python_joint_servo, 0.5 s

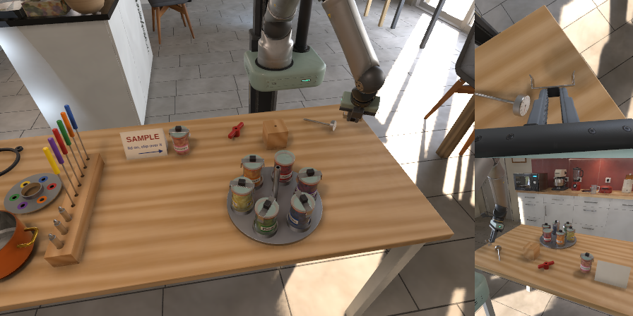R joints 6 42 29 109 1 51 48, 428 191 62, -38 21 -90, 48 88 0, 17. Torso joints 514. Base. Camera 1168 -326 667, -71 10 -70, 15 99 -2
arm.servo_j([0.098, 0.725, 0.503, 1.894, 0.012, 0.895, 0.838])
arm.gripper.move(0.017)
torso.move(0.514)
base.move(0.000, 0.000, 0.000)

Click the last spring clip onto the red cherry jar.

arm.servo_j([0.070, 0.392, 0.402, 2.014, -0.203, 0.780, 0.859])
arm.gripper.move(0.008)
